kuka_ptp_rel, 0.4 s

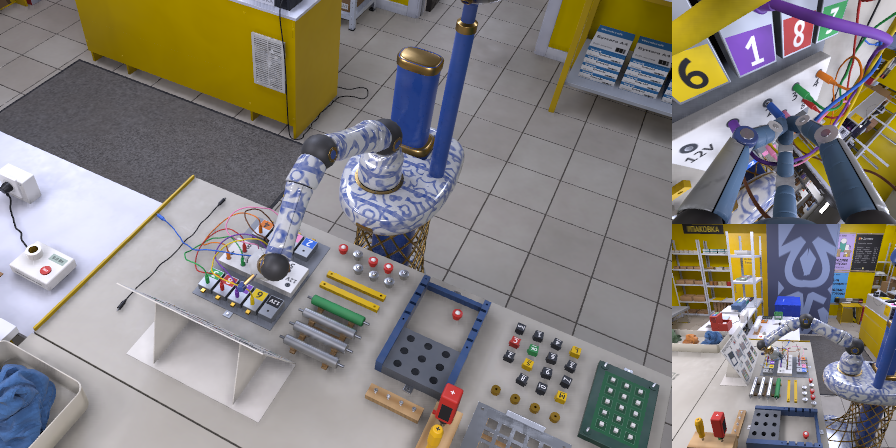R joints 12 61 18 69 -47 89 149, 532 -156 918, -44 -54 -72, -46 -55 70, 0, tips 0 -2 147, 7 6 148, -5 5 148. Torso joints 573. Base. Camera 1518 589 2382, -62 -31 -72, -49 87 4

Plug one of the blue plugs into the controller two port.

PTP_REL {A1 -0.03, A2 0.01, A3 -0.01, A4 0.07, A5 0.01, A6 -0.06, A7 0.08}
SET_thumb({thumb_x 0.0, thumb_y -5.1, thumb_z 2.7})
SET_index({index_x 5.8, index_y 3.4, index_z 4.1})
SET_middle({middle_x -5.8, middle_y 3.5, middle_z 4.9})
